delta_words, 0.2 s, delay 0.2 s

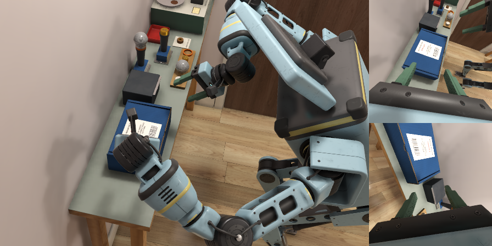R 68 919 935, -76 64 13, -63 -77 12, 70. L -58 896 700, 2 71 71, 100 3 -6, 70. Base. Camera 1093, 6 76 65, 100 -7 0

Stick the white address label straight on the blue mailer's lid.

done
